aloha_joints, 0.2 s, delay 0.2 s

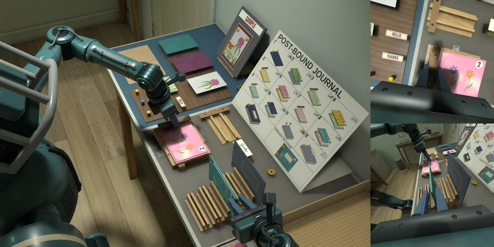R joints 42 34 -19 84 -73 87 -64, 513 -151 130, 1 93 -37, 100 1 4, 18. L joints 92 55 -95 109 73 -74 -124, 506 241 60, 33 -1 -94, -1 -100 1, 19. Torso joints 300. Base. Camera 146 -652 1021, 29 64 -71, 92 -40 0
[1.597, 0.965, -1.665, 1.903, 1.283, -1.294, -2.162, 0.17, 0.730, 0.594, -0.336, 1.468, -1.276, 1.524, -1.113, 0.16, 0.300, 0.000, 0.000, 0.000]

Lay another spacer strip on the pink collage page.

[1.592, 0.965, -1.667, 1.903, 1.277, -1.289, -2.159, 0.00, 0.753, 0.558, -0.427, 1.515, -1.385, 1.472, -1.045, 0.16, 0.300, 0.000, 0.000, 0.000]
